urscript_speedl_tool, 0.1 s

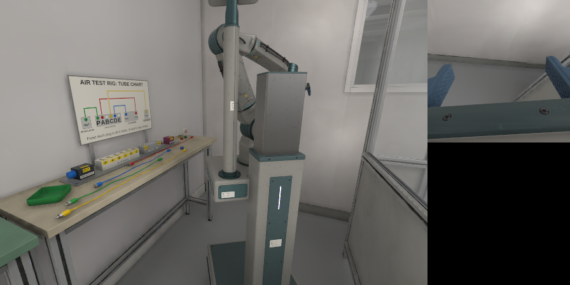R 462 28 1095, 51 50 70, 86 -32 -40, 110. Base. Camera 376, 0 25 97, 100 1 0

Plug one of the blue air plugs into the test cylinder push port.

speedl(in_tool([0.000, 0.000, 0.000, 0.00, 0.00, 0.00]), a=5)
rq_move(0)
set_base([0.040, 0.001, 0.52])
